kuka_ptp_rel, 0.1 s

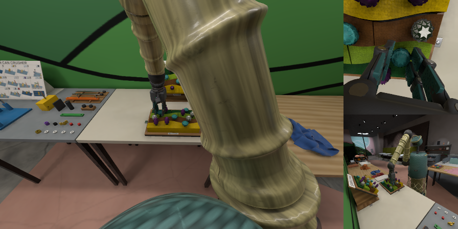R joints 152 -13 -11 117 27 -41 16, 648 -234 83, 0 0 -100, 66 75 0, 33. Torso joints 528. Base. Head -28 41. Camera 125 -40 535, 67 -35 -66, -47 -88 0

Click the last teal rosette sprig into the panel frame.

PTP_REL {A1 -0.25, A2 0.05, A3 0.06, A4 0.00, A5 0.05, A6 0.26, A7 -0.01}
GRIP(22.2)
